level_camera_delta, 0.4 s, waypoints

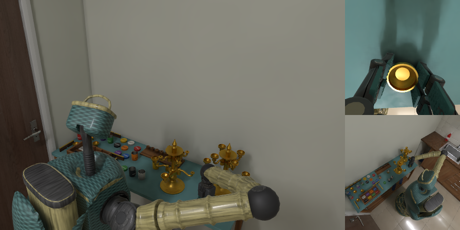R 222 1152 1159, 0 100 0, 64 0 -77, 40. Camera 1174, 2 46 89, 100 -4 0

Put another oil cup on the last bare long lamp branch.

R500464500500500500461
